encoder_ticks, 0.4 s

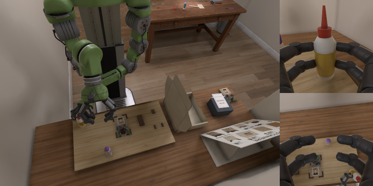R joints -15 13 86 45 113 141 -132, 620 -104 363, 59 -5 -80, -9 -100 0, 35, tips 18 -25 130, 18 25 131, -18 26 131, -18 -25 131. L joints -65 -6 24 78 87 51 -25, 472 -239 107, 92 -38 -5, -38 -92 0, 31, tips 19 21 131, 18 -26 130, -18 -25 131, -18 22 131. Torso joints 673. Base. Camera 879 -49 899, -53 20 -82, 28 96 6
1872,2195,3031,2565,3329,3651,547,35,18,-25,130,18,25,131,-18,26,131,-18,-25,131,1308,1981,2317,2938,3035,2624,1765,31,19,21,131,18,-26,130,-18,-25,131,-18,22,131,673,0,0,2048

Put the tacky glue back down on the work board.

1872,2192,3031,2567,3329,3650,548,35,18,-24,131,18,26,131,-18,26,131,-18,-26,131,1310,2020,2267,2888,2977,2599,1861,17,18,10,126,21,-13,125,-15,-14,127,-15,14,128,673,0,0,2048
